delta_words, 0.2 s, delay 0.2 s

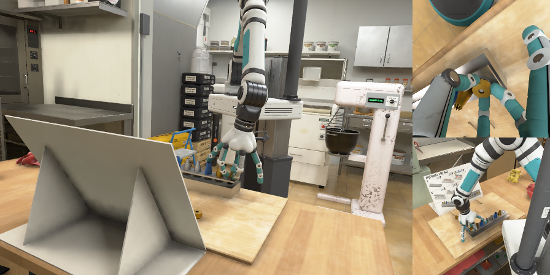R 93 278 868, -16 97 16, -42 7 -90, 21, tips 0 -18 146, 90 -29 145, 16 11 145, -6 17 145, -90 -29 145. Base. Camera 361, 1 19 98, 100 -6 0

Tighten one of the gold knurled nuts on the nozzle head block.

R up 1 cw 14 close 17t502525483i499501500m476492488r502476487l499500500 B500500500
